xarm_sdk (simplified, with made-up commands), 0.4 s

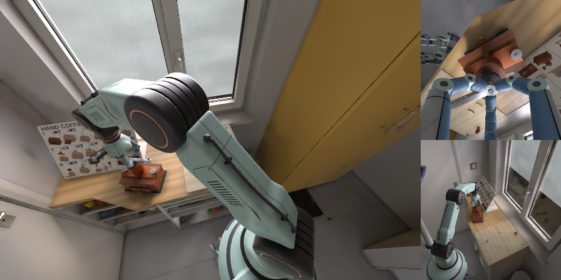R 494 317 207, -2 -2 -100, 100 -2 -2, 14, tips 0 -16 132, 13 8 132, -13 7 132. Base. Camera 37 173 733, 57 -31 -76, -48 -88 0
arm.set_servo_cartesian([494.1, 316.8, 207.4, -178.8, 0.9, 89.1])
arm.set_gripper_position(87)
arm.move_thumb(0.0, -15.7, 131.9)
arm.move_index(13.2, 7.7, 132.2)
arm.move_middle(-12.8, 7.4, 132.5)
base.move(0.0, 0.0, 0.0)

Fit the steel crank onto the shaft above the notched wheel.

arm.set_servo_cartesian([494.4, 316.7, 196.6, -178.8, 1.0, 89.1])
arm.set_gripper_position(2)
arm.move_thumb(0.0, -7.7, 126.8)
arm.move_index(-1.5, 3.2, 122.3)
arm.move_middle(0.3, 0.2, 122.9)
